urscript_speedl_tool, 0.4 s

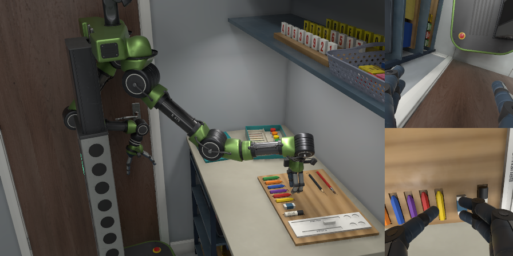R 374 917 1421, 0 100 0, 14 0 -99, 29, tips 0 -23 145, 12 23 147, -12 23 147. L -326 1088 1940, 20 98 7, -92 21 -34, 126, tips 0 75 145, 12 -74 147, -12 -74 147. Base. Camera 1857, -2 41 91, 100 4 0

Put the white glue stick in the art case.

speedl(in_tool([-0.029, 0.098, 0.001, -0.09, 0.26, -0.02]), a=5) # right
rq_move(197) # right
set_thumb([0.000, 0.000, 0.000]) # right
set_index([0.000, 0.000, 0.000]) # right
set_middle([0.000, 0.000, 0.000]) # right
speedl(in_tool([0.000, 0.001, 0.000, 0.00, 0.00, 0.00]), a=5) # left
rq_move(0) # left
set_thumb([0.000, 0.000, 0.000]) # left
set_index([0.000, 0.000, 0.000]) # left
set_middle([0.000, 0.000, 0.000]) # left
set_base([0.000, 0.000, 0.000])
